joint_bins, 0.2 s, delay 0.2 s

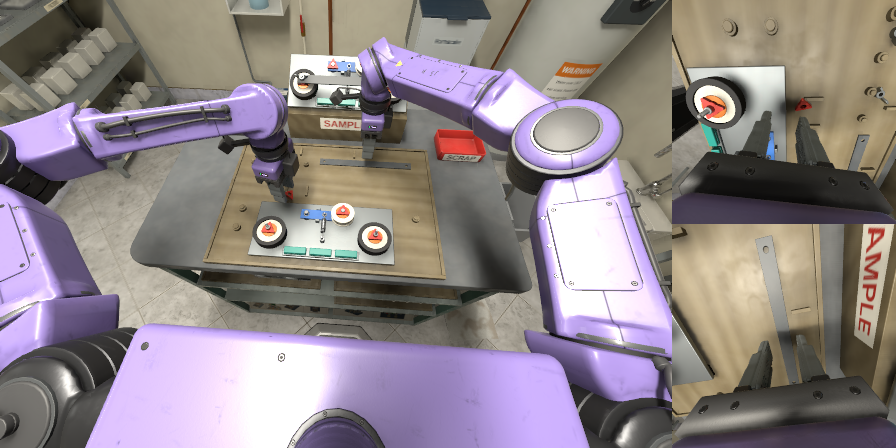R joints 107 5 60 54 92 94 -76, 618 -46 72, 0 0 -100, 100 -1 0, 36. L joints 107 47 76 112 -48 -102 -7, 455 153 81, -1 0 -100, 98 -21 -1, 36. Torso joints 727. Base. Head 4 61. Camera 116 5 544, 48 3 -88, 7 -100 0

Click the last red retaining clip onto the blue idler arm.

128 128 128 128 128 128 128 97 128 126 127 125 129 128 126 97 128 128 128 128 128 128
